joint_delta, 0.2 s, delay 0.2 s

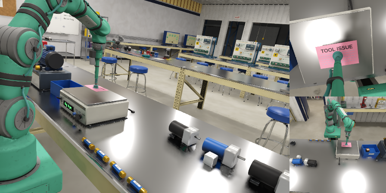R joints -32 13 15 80 -25 86 7, 526 285 146, 0 -1 -100, 0 -100 1, 0. Torso joints 532. Camera -67 -669 459, 69 67 -28, 72 -68 13

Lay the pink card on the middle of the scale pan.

R489512502489509490513500
